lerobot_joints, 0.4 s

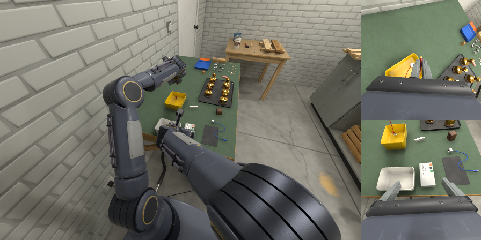R joints -81 51 -24 92 -49 37 87, 412 221 970, 72 14 -68, 19 -98 1, 110. L joints 12 37 14 60 -60 51 -103, 698 412 1046, 57 38 -73, 78 -53 34, 6. Torso joints 448. Camera 44 39 1464, 62 32 -72, 45 -89 0
{"right_j1.pos": -81.1, "right_j2.pos": 51.0, "right_j3.pos": -23.5, "right_j4.pos": 92.1, "right_j5.pos": -48.7, "right_j6.pos": 36.9, "right_j7.pos": 87.3, "right_grip.pos": 100, "left_j1.pos": 12.4, "left_j2.pos": 36.8, "left_j3.pos": 14.3, "left_j4.pos": 59.8, "left_j5.pos": -59.7, "left_j6.pos": 51.3, "left_j7.pos": -102.7, "left_grip.pos": 6, "t1.pos": 448.2}

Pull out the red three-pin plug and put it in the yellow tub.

{"right_j1.pos": -81.1, "right_j2.pos": 51.0, "right_j3.pos": -23.5, "right_j4.pos": 92.1, "right_j5.pos": -48.7, "right_j6.pos": 36.9, "right_j7.pos": 87.3, "right_grip.pos": 100, "left_j1.pos": 11.8, "left_j2.pos": 40.6, "left_j3.pos": 14.6, "left_j4.pos": 57.4, "left_j5.pos": -57.9, "left_j6.pos": 55.4, "left_j7.pos": -105.9, "left_grip.pos": 0, "t1.pos": 448.2}
